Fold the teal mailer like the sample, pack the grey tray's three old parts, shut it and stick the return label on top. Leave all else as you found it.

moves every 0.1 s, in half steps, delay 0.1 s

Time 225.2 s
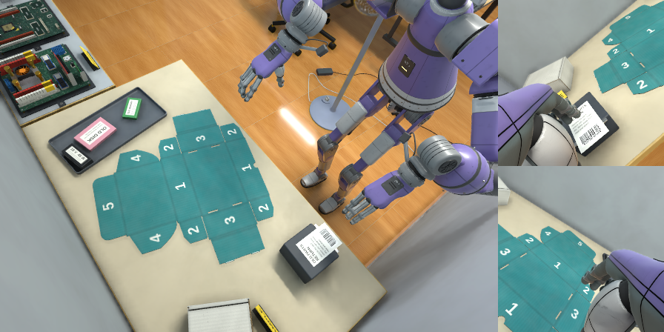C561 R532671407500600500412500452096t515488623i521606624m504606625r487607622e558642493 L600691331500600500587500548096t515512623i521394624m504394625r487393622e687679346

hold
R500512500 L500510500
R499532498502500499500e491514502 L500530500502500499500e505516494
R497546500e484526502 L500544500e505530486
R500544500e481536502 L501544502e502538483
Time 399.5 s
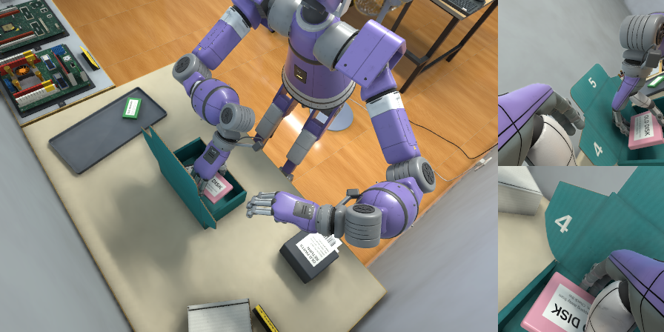C561 R497713353500600500430500429073t515504625i521592626m504592625r487592622e480688434 L531676317456588515584547472060t515491624i521415626m504415625r487415622e626673341

R500584500
R500562500e507518512
R500540500
R500522500t499517499i499492500r501497500
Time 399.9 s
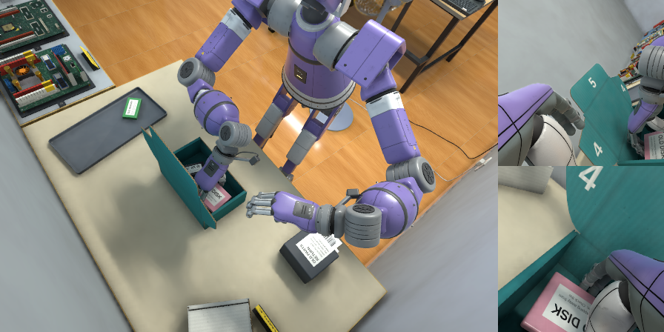C561 R497731353501600500430500429073t515504625i521592626m504592625r487592622e482694439 L531676317456588515584547472060t515491624i521415626m504415625r487415622e626673341

R501514502
hold
hold
hold
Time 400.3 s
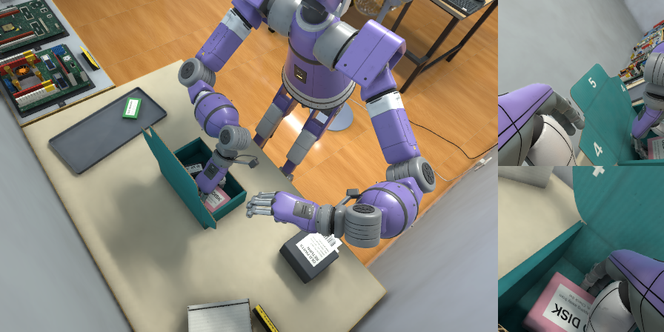C561 R497734353501600500430500429073t515503624i520592626m504592625r488592622e483696440 L531676317456588515584547472060t515491624i521415626m504415625r487415622e626673341

R500500500501500502500t500509500i500496500m500497500r500498500
Rt500500501i500500501m500499500r499500500
Rt500499500i500501500m500501500r500501500
Rt500499500i500502500m500502500r500502500
Rt500499500i500502500m500503500r501503500
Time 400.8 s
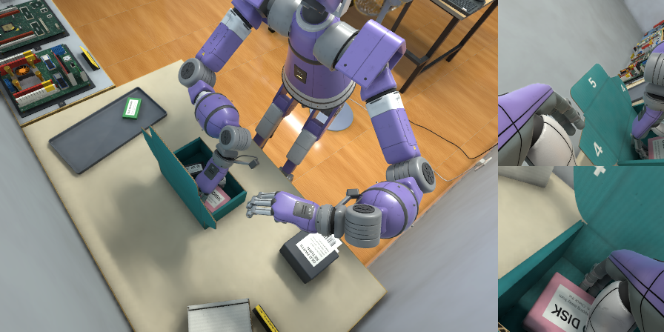C561 R497734353500600500430500429077t515501625i520593626m504593625r487593622e483695439 L531676317456588515584547472060t515491624i521415626m504415625r487415622e626673341

Rt500498500i500503500m500503500r500503500
Rt500493500i500506500m500506500r500506500
Ri500504500
Rr500504500
hold
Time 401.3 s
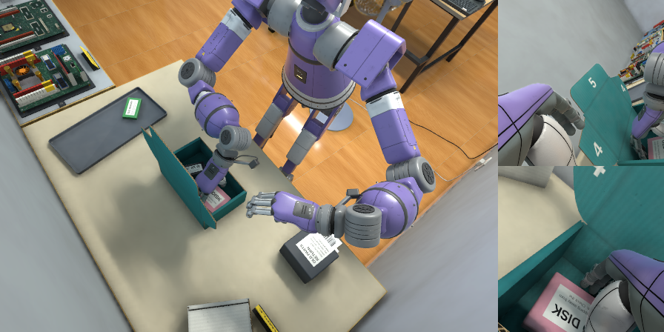C561 R497734353500600500430500429091t514494624i521599626m504600625r488600622e483695439 L531676317456588515584547472060t515491624i521415626m504415625r487415622e626673341

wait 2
R500494500
R500482500
R500460500
R500432500
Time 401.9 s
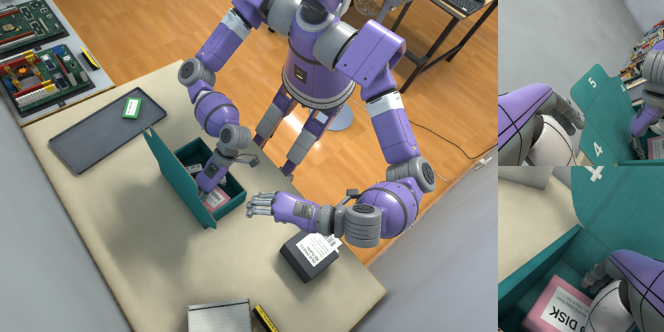C561 R497731353500600500430500429091t515494624i521599626m504600625r488600622e483695439 L531676317456588515584547472060t515491624i521415626m504415625r487415622e626673341

R500414500e486466481
R500408500e485460476
R500430500500500500500
R500466500
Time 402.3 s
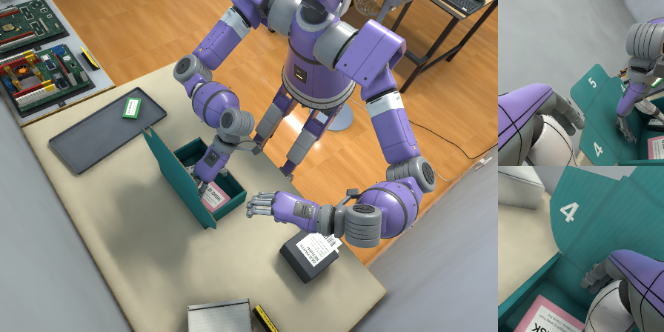C561 R497714353500600500430500429091t515494624i521599626m504600625r488600622e480689435 L531676317456588515584547472060t515491624i521415626m504415625r487415622e626673341

hold
hold
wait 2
R483480538t500505500i500496500m500495500r500495500e465478526
R466464575500504500500t500511500i500490500m500489500r500489500e442474553
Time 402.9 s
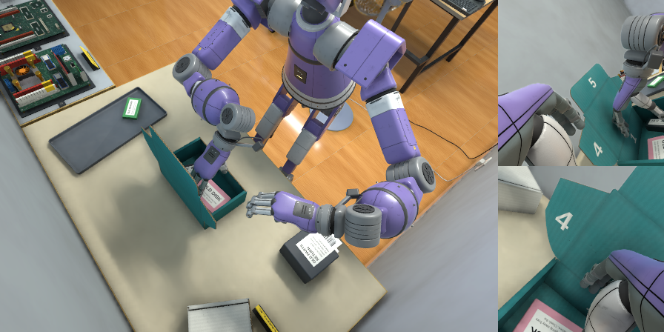C561 R497712353500600500430500429091t515494624i521599626m504600625r488600622e480687434 L531676317456588515584547472060t515491624i521415626m504415625r487415622e626673341

R451472599500508500500t500505501i500499500m500499500r500495500e443488575
R447492599502512499500t501517501i500492501m500496500r500496500e455504583
R444498599502514499500t500501500i501498500m500496500r500497500
R443500600502514499500t500498499i501499499m500495500
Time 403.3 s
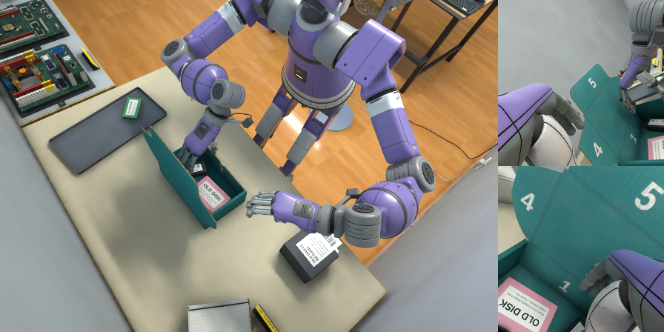C561 R489706371500600499426499433075t515504626i520593626m504594626r488592622e469684448 L531676318456588515584547472060t515491624i521415626m504415625r487415622e626673341

R443502600501514502500t500496499i500501499m500497500
R443500600501514502500t500498499i500501499
R443500600502514499500t501516499i499491500m500494499e477480612
R441500591502514499500t500500499i500498500m500499500e483470610
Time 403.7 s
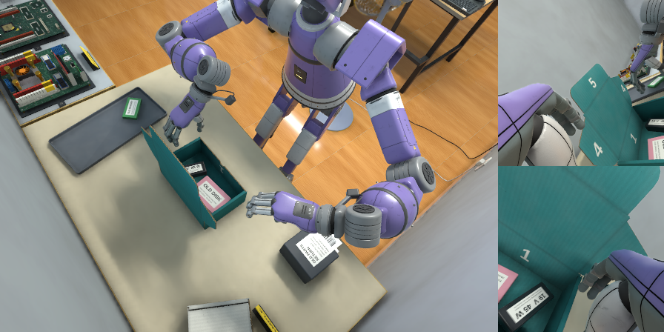C561 R477706393500600499420499440070t515504625i521590625m504589626r488589622e463685470 L531676317456588515584547472060t515491624i521415626m504415625r487415622e626673341

R422502553500518500500t500498500m500501500
R401504521501524502500
R401506521503530500500
R409504545500534500500
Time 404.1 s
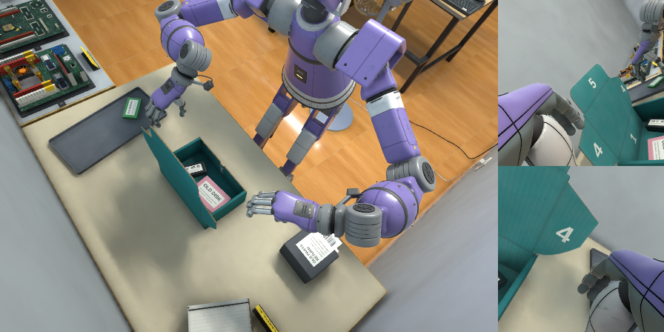C561 R460707406500600499412500452067t515506624i521588625m504588625r488589622e460679487 L531676318456588515584547472060t515491624i521415626m504415625r487415622e626673341

R423504570500536500500
R432504586500538500500e504466569
R433504587501538502500
R428504581501538502500
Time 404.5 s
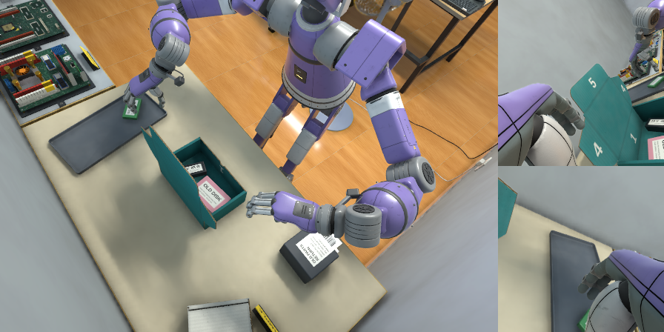C561 R443708419501600500403500476068t515505625i521588625m504588625r488589622e461674499 L531676318456588515584547472060t515491624i521415626m504415625r487415622e626673341

R418506574500538500500
R418514564500536500500
R446546538501524502500
R482576513
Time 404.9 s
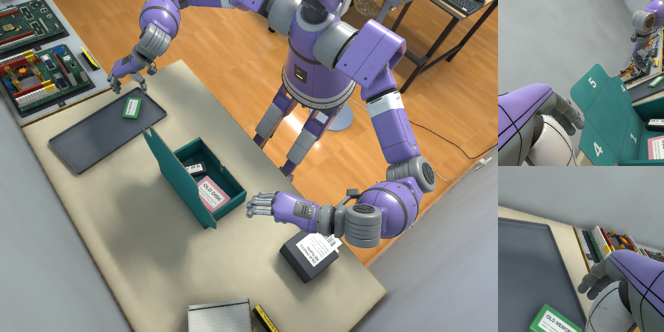C561 R427709435500600500400500504068t515505625i521588625m504588625r488589622e463669509 L531676317456588515584547472060t515491624i521415626m504415625r487415622e626673341

R500562500
R502524499
hold
hold
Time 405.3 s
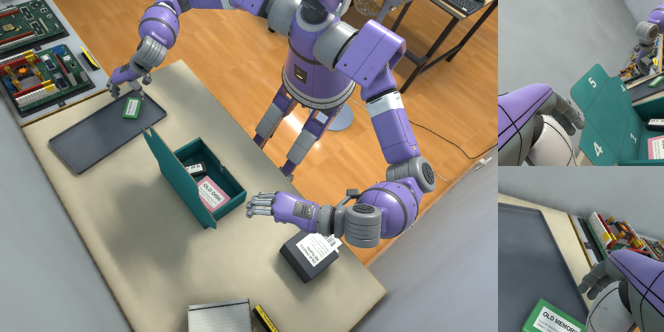C561 R424720437500600500400500508068t515505625i521588625m504588625r488589622e464672509 L531676317456588515584547472060t515491624i521415626m504415625r487415622e626673341

R499526496500498500500
R500552493500496500500e504514495
R501562494e504516495
R499552496
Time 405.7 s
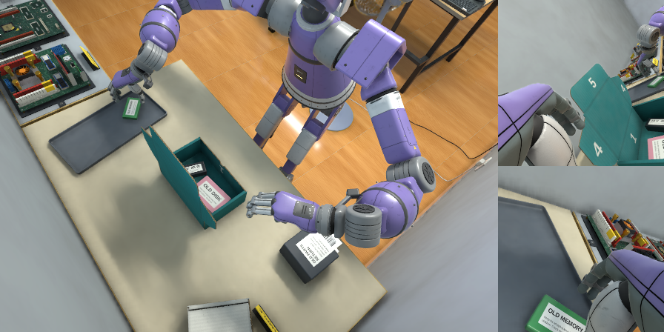C561 R424726436500600501400500506068t515505625i521588625m504588625r488589622e464674509 L531676317456588515584547472060t515491624i521415626m504415625r487415622e626673341

R502536499
R500520500
hold
hold
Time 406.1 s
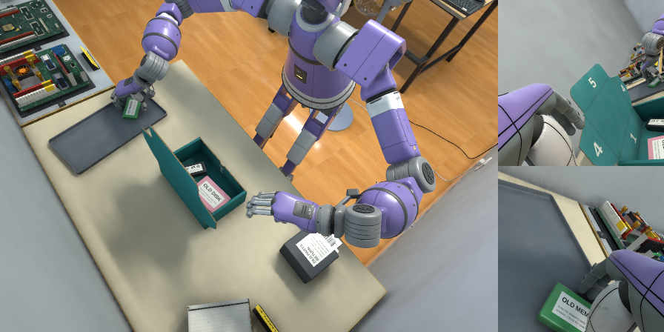C561 R424734436500600500400500506068t515505625i521588625m504588625r488589622e465676508 L531676317456588515584547472060t515491624i521415626m504415625r487415622e626673341

hold
Rt500504500i500495500m500495500r500495500
hold
Rt500504500i500495500m500495500r500495500
Rt500504500i500495500m500495500r500495500
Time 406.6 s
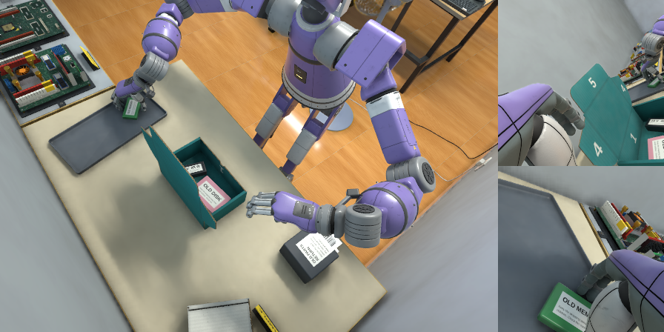C561 R424734436500600500400500506062t515508625i521585625m504585625r488585622e465677508 L531676317456588515584547472060t515491624i521415626m504415625r487415622e626673341

Rt500504500i500495500m500495500r500495500
Rt500504500i500495500m500495500r500495500
Rt500504500i500495500m500495500r500495500
Rt500504500i500495500m500495500r500495500
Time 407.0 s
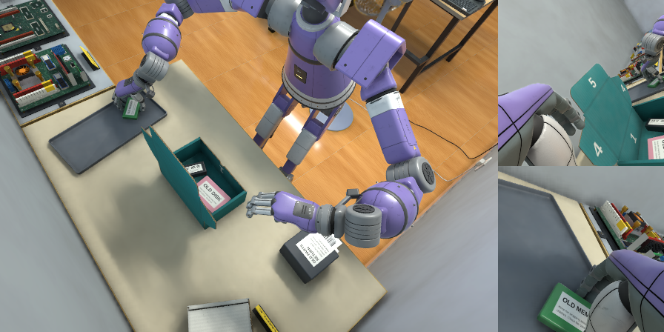C561 R424734436500600500400500506052t515512625i521579625m504579625r488580622e465677508 L531676317456588515584547472060t515491624i521415626m504415625r487415622e626673341

Rt500504500i500495500m500495500r500495500
Rt500502500i500499500m500500499r500495500
Rt500507499i500498499m500500499
Rt500512498i500496499m500499499r500498499
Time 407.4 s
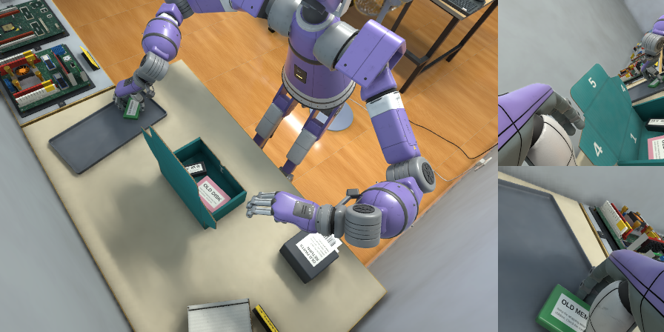C561 R424734436500600500400500506047t515513625i521575626m504575625r488574622e465676508 L531676317456588515584547472060t515491624i521415626m504415625r487415622e626673341

Rt500513498i500495499m500497500
Rt500513498i500493499m500496499
Rr500498500
Rm500496499
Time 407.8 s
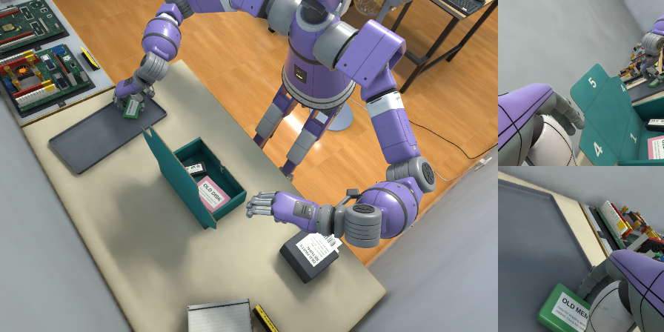C561 R424734436500600500400500506046t516515624i521576625m504575625r488575622e465676508 L531676317456588515584547472060t515491624i521415626m504415625r487415622e626673341

Rt499512499
hold
hold
hold
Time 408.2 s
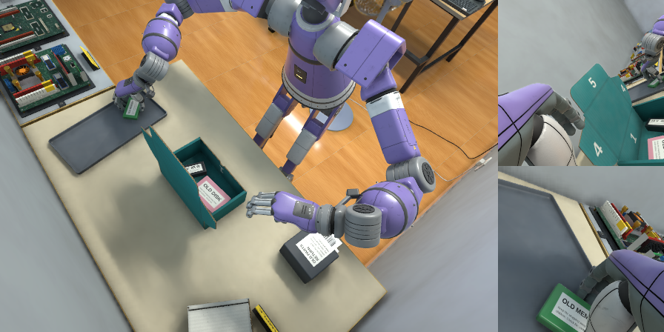C561 R424734436500600500400500506046t515515624i521575625m504575625r487575622e465677508 L531676317456588515584547472060t515491624i521415626m504415625r487415622e626673341

R500494500
R500482500
R500460500
R500432500
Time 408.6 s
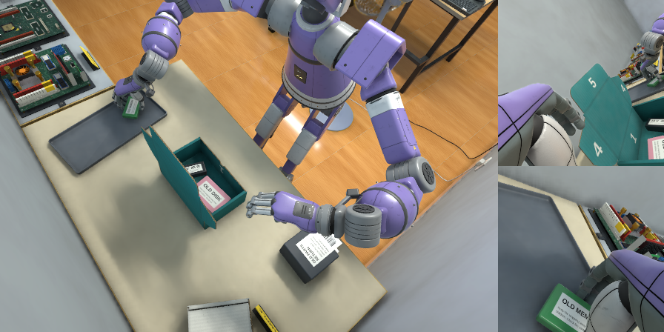C561 R424731436500600500400500506046t515515625i521575625m504575625r487575622e465676508 L531676317456588515584547472060t515491624i521415626m504415625r487415622e626673341

R503410500
R505396496500498500500
R524418485500488500500
R554456465500474500500
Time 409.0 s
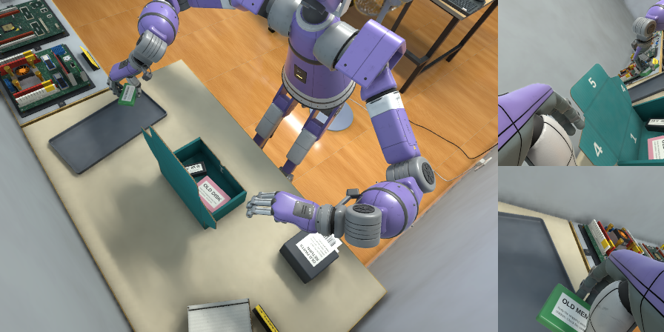C561 R425712435499600500400499504046t515515625i521575625m504575625r487575622e463671509 L531676317456588515584547472060t515491624i521415626m504415625r487415622e626673341

R570486450502466499500
R572494439500462497500e493514470
R563496433499462498500e491516462
R558496427500462500500e491522452
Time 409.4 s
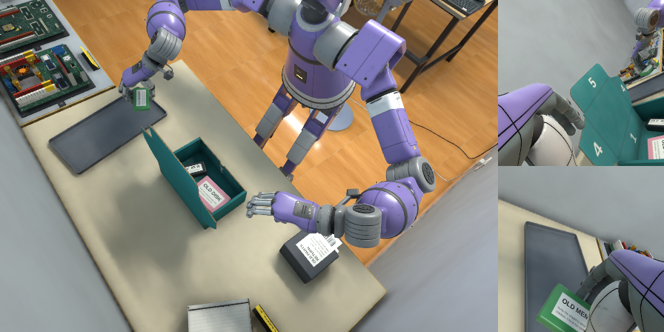C561 R439708424500600500402500479046t515515625i521575625m504575625r487575622e462671505 L531676317456588515584547472060t515491624i521415626m504415625r487415622e626673341

R555494424500462500500
R559494421500462500500
R566496421499462498500
R571494425499462498500
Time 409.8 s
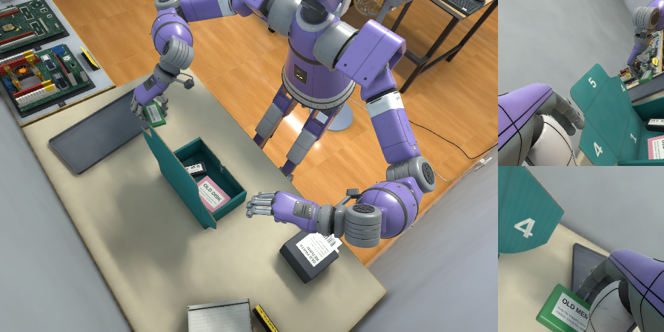C561 R452708407499600500412500453046t515515625i521575625m504575625r487575622e460677493 L531676317456588515584547472060t515491624i521415626m504415625r487415622e626673341

R578494427500466500500
R580496433500476500500e504516422
R588500434499482498500e511516417
R590500440499484498500e518518417
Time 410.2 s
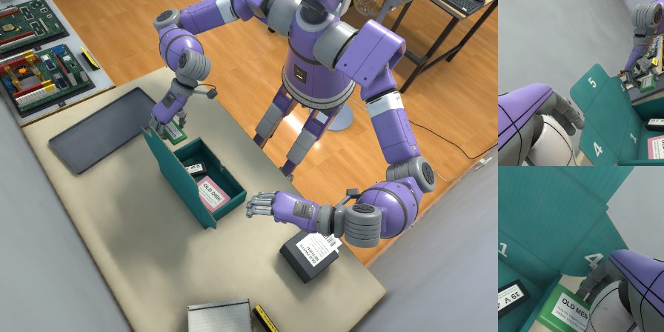C561 R468706392500600500424500435046t515515625i521575625m504575625r487575622e461681477 L531676317456588515584547472060t515491624i521415626m504415625r487415622e626673341

R587500435499484498500e523518410
R574500422500486500500e527510405
R562500409500486500500
R554498405497486500500
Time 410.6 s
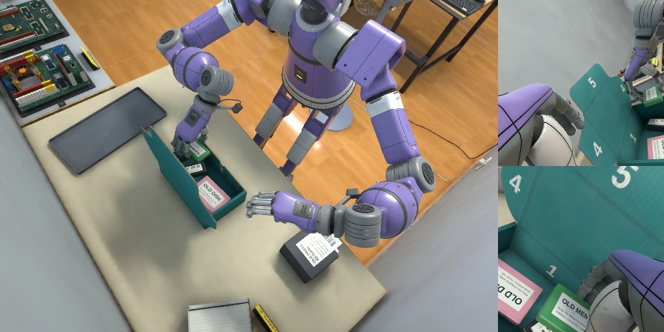C561 R485706376500600500432500427046t515515625i521575625m504575625r487575622e465685458 L531676318456588515584547472060t515491624i521415626m504415625r487415622e625673341

R553500403499486498500
R553500403500486500500
R541508424498490501500
R520522463e516500478
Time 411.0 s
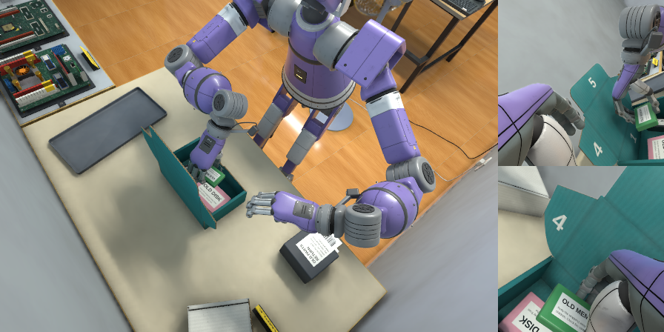C561 R496707356500600501440500420046t515515625i521575625m504575625r487575622e473683439 L531676317456588515584547472060t515491624i521415626m504415625r487415622e626673341

R502524493
R497514502
hold
hold
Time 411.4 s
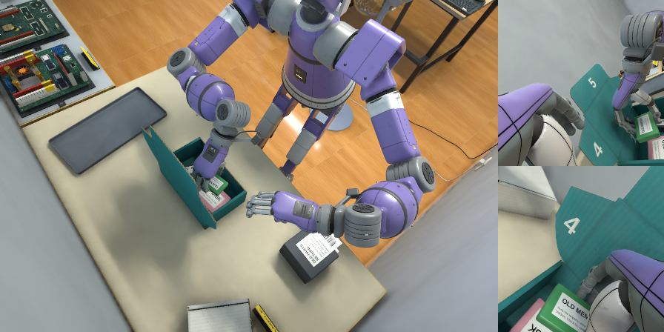C561 R498710354500600500440500420046t515515625i521575625m504575625r487575622e476684436 L531676318456588515584547472060t515491624i521415626m504415625r487415622e626673341

hold
R500526500
R499554498
R497574500
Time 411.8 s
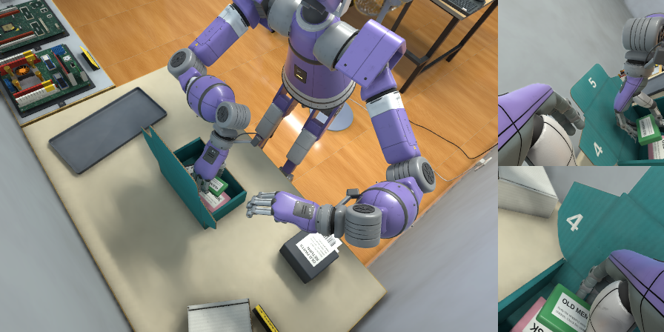C561 R498714353500600500440500420046t515515625i521575625m504575625r487575622e476685437 L531676317456588515584547472060t515491624i521415626m504415625r487415622e626673341

R498578501
R500562500
R500540500
R500522500
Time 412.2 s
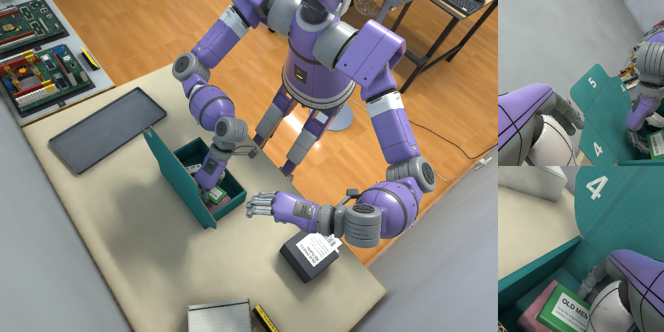C561 R497728353500600500440500420046t515515625i521575625m504575625r487575622e478691441 L531676317456588515584547472060t515491624i521415626m504415625r487415622e626673341

R501514502
R500506500t498512498
R500502500
hold
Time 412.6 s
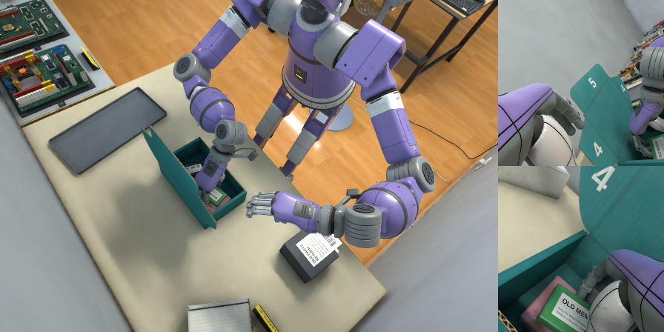C561 R497731353500600499440499420046t515514624i521575625m504575625r487575622e479693441 L531676317456588515584547472060t515491624i521415626m504415625r487415622e626673341

hold
Rt500509499i500496500m500497500
Rt500503500i500499500m500499500r500499500
Rt500499500i500501500m500501500r500501500
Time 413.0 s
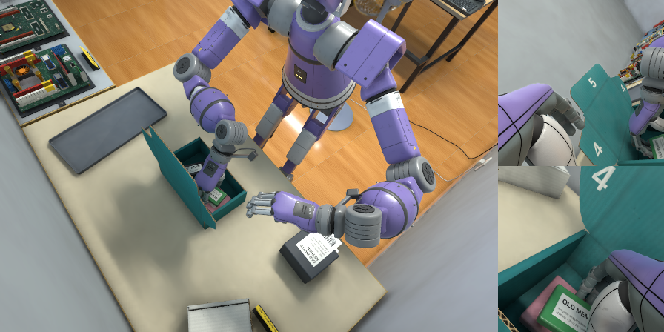C561 R497731353500600499440499420046t514514624i521575625m504575625r487575622e479693441 L531676317456588515584547472060t515491624i521415626m504415625r487415622e626673341

Rt500499500i500501500m500501500r500502500
Rt500498500i500502500m500502500r500502500
Rt500498500i500503500m500503500r500503500
Rt500495500i500507500m500507500r500507500
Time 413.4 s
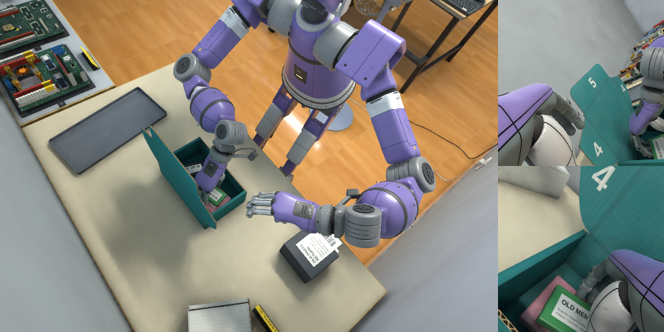C561 R497731353500600499440499420050t514512624i521577625m504577625r487577622e479693441 L531676317456588515584547472060t515491624i521415626m504415625r487415622e626673341

Rt500495500i500508500m500508500r500510500
hold
Rt501499500i500503500
hold
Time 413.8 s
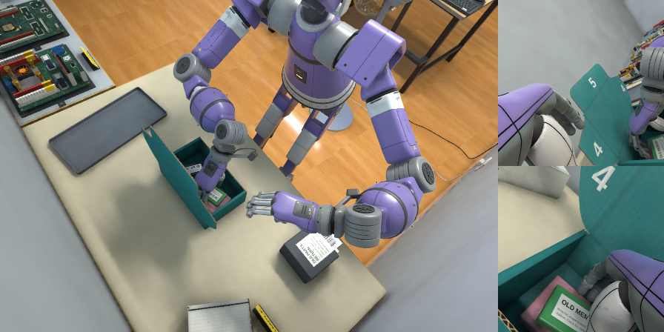C561 R497731353500600499440499420063t514507624i521585625m504585625r487587622e479693441 L531676317456588515584547472060t515491624i521415626m504415625r487415622e626673341

Ri500501500m500501500
R500498500
R500488500e494490495
R500474500
R500454500
R500434500
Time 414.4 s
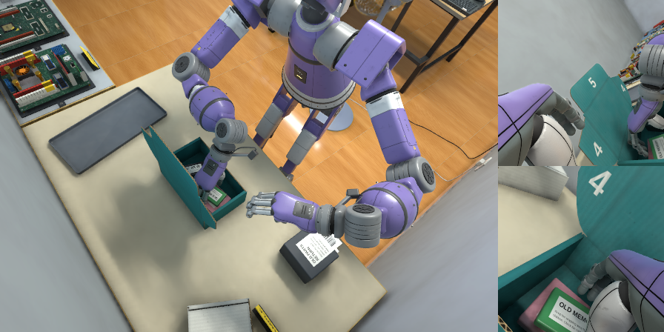C561 R497728353500600499440499420064t515507624i521586625m504586625r487587622e478691441 L531676317456588515584547472060t515491624i521415626m504415625r487415622e625673341

R500424500
R500428500
R500454500
hold
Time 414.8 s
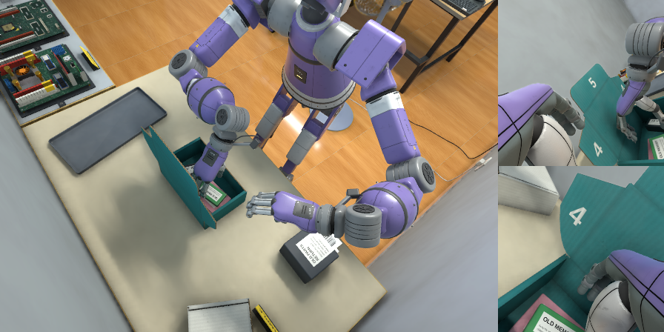C561 R497713354500600499440499420064t515507624i521586625m504586625r487587622e476686438 L531676317456588515584547472060t515491624i521415626m504415625r487415622e626673341

hold
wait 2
Li500491500m500491500r500491500
Li500492500m500481500r500484499
Li501482497m500481499r500482498
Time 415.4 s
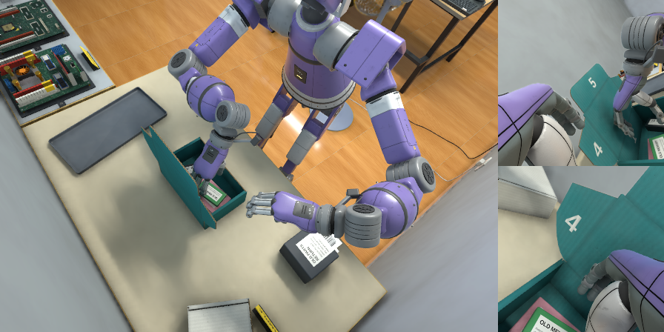C561 R497711354500600499440499420064t515507624i521586625m504586625r487587622e476685437 L531676317456588515584547472063t515491624i521413626m504413625r487413622e626673341

Li503482496m500481498r498482496
Li503482495m501481496r498482494
Li503482493m501481494r498482493
Li502483492m500482493r498483492
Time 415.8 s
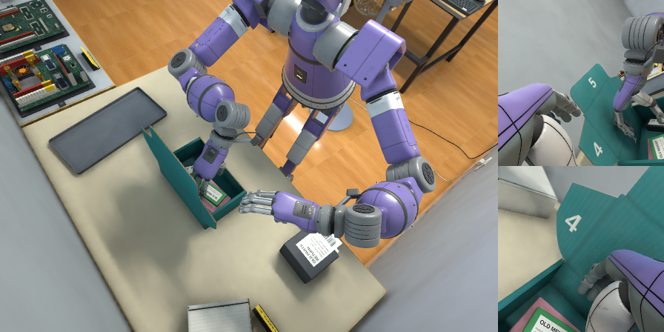C561 R497712354500600499440499420064t515507624i521586625m504586625r487587622e476685437 L531676317456588515584547472087t515491624i523391622m504387624r486389618e626673341

Li501486492m500482491r498483490
Li501490493m500485492r498486490
Li500493495m500489494r499489492
Lm500492496r500493495
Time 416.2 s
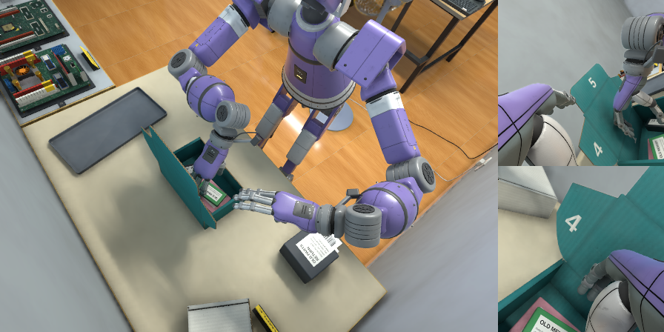C561 R497712354500600499440499420064t515507624i521586625m504586625r487587622e476685437 L531676317456588515584547472096t515491624i525374614m505364614r483367607e626673341

Li501493495m500494496r500495497
Li501494495m500494496r500495496
Li501494494m500494495r499495496
Li501494493m500495496
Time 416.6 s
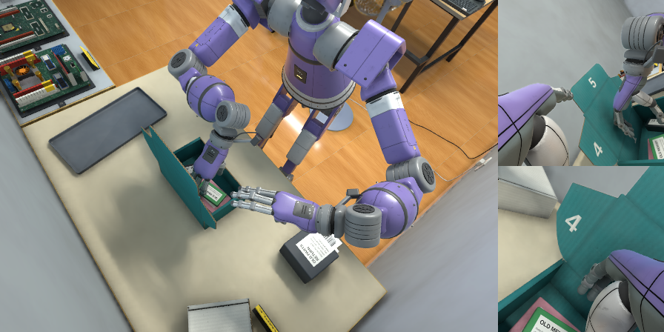C561 R497712354500600499440499420064t515507624i521586625m504586625r487587622e476685437 L531676317456588515584547472096t515491624i526366607m505354608r483358600e626673341

L500498500i500494494m500495496r500499499
hold
Li500494494m500498498
Li501495494
